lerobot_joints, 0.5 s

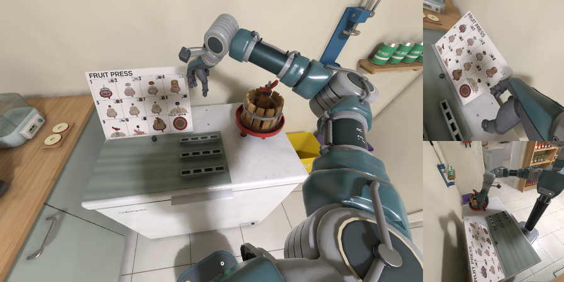R joints 87 58 -73 96 72 -72 29, 617 -239 258, 0 0 -100, 99 17 0, 60, tips 15 9 125, 24 84 126, 6 84 126, -10 40 66, -22 39 59. Torso joints 731. Base. Camera 121 -40 597, 56 -29 -77, -46 -89 0
{"j1.pos": 86.7, "j2.pos": 57.6, "j3.pos": -72.7, "j4.pos": 96.1, "j5.pos": 71.9, "j6.pos": -72.2, "j7.pos": 29.0, "grip.pos": 62, "thumb_x.pos": 15.2, "thumb_y.pos": 9.3, "thumb_z.pos": 124.6, "index_x.pos": 23.5, "index_y.pos": 84.2, "index_z.pos": 125.6, "middle_x.pos": 6.1, "middle_y.pos": 84.4, "middle_z.pos": 125.5, "ring_x.pos": -10.0, "ring_y.pos": 40.1, "ring_z.pos": 65.7, "little_x.pos": -21.8, "little_y.pos": 39.2, "little_z.pos": 59.2, "t1.pos": 730.6, "forward.pos": 0.0, "left.pos": 0.0, "turn_left.pos": 0.0}

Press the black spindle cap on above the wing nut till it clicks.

{"j1.pos": 79.9, "j2.pos": 38.6, "j3.pos": -72.9, "j4.pos": 77.9, "j5.pos": 88.2, "j6.pos": -62.4, "j7.pos": -14.1, "grip.pos": 62, "thumb_x.pos": 15.1, "thumb_y.pos": 9.8, "thumb_z.pos": 124.8, "index_x.pos": 23.5, "index_y.pos": 83.7, "index_z.pos": 125.7, "middle_x.pos": 7.0, "middle_y.pos": 83.8, "middle_z.pos": 125.5, "ring_x.pos": -10.0, "ring_y.pos": 39.8, "ring_z.pos": 65.1, "little_x.pos": -21.6, "little_y.pos": 39.1, "little_z.pos": 59.2, "t1.pos": 731.4, "forward.pos": 0.0, "left.pos": 0.0, "turn_left.pos": 0.0}
